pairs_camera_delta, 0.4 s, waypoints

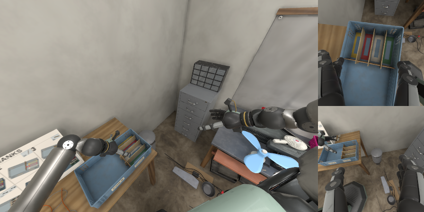R 253 76 546, -59 15 79, 70 -39 59, 126, tips 0 -75 145, 23 74 147, 0 74 147, -23 74 147. L -247 261 673, 19 36 91, 82 45 -35, 126, tips 0 75 145, 23 -99 132, 0 -74 147, -23 -101 131. Base. Camera 815, 0 -77 -64

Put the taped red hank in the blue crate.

R: position x=+0 y=+0 z=+0 rotation rx=+0.1 ry=+0.1 rz=+0.0 | L: position x=+0 y=+0 z=+0 rotation rx=-0.1 ry=+0.4 rz=+0.0 thumb thumb_x=+0 thumb_y=+0 thumb_z=+0 index index_x=+0 index_y=-5 index_z=-5 middle middle_x=+0 middle_y=+0 middle_z=+0 ring ring_x=+0 ring_y=-2 ring_z=-1 | base forward=-1 left=+112 turn_left=-0.2
